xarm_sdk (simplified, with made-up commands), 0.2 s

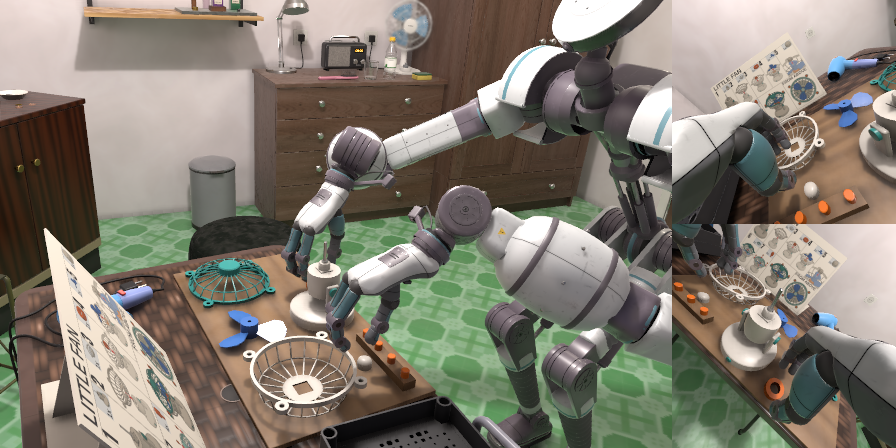R 766 -97 778, 0 0 -100, 97 26 0, 58, tips 22 19 153, 34 97 154, 9 97 154. L 836 192 810, 22 -1 -98, -97 -3 -22, 38, tips 21 -29 153, 34 -87 154, 9 -88 155. Base. Camera 1246 836 1338, -45 -80 -40, -88 47 5
right.set_servo_cartesian([765.9, -96.6, 778.3, 179.9, 0.0, 105.1])
right.set_gripper_position(411)
right.move_thumb(21.5, 19.2, 153.0)
right.move_index(33.6, 97.0, 154.4)
right.move_middle(9.2, 97.3, 154.3)
left.set_servo_cartesian([835.7, 191.6, 809.6, -167.2, -1.1, -88.2])
left.set_gripper_position(274)
left.move_thumb(21.4, -28.6, 153.2)
left.move_index(33.6, -87.2, 154.4)
left.move_middle(9.2, -87.5, 154.5)
base.move(0.0, 0.0, 0.0)

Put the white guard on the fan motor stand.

right.set_servo_cartesian([765.8, -96.6, 778.3, 179.8, -0.1, 105.1])
right.set_gripper_position(414)
right.move_thumb(21.7, 18.7, 152.9)
right.move_index(33.5, 97.5, 154.1)
right.move_middle(9.2, 97.5, 154.0)
left.set_servo_cartesian([839.3, 188.5, 804.6, -167.6, 0.0, -89.2])
left.move_thumb(21.7, -29.1, 153.7)
left.move_middle(9.2, -87.7, 154.6)
